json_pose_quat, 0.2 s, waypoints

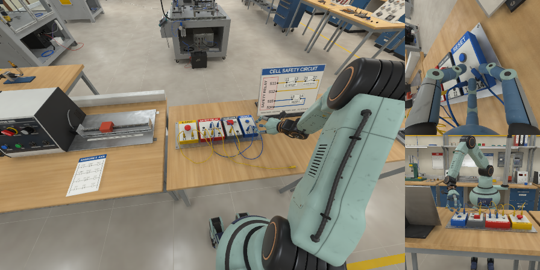R 521 -213 82, 69 28 -67, -62 -26 -74, 27, tips 0 -22 147, 19 11 147, -19 10 147. Base. Camera 45 200 716, 58 -8 -81, -14 -99 0
{"arm": {"position": [0.521, -0.213, 0.082], "rotation": [0.334, -0.760, 0.508, -0.229], "gripper": 0.027, "thumb": [0.000, -0.022, 0.147], "index": [0.019, 0.011, 0.147], "middle": [-0.019, 0.010, 0.147]}, "base": [0.000, 0.000, 0.000]}

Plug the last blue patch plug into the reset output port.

{"arm": {"position": [0.522, -0.207, 0.074], "gripper": 0.028, "index": [0.019, 0.011, 0.146]}}
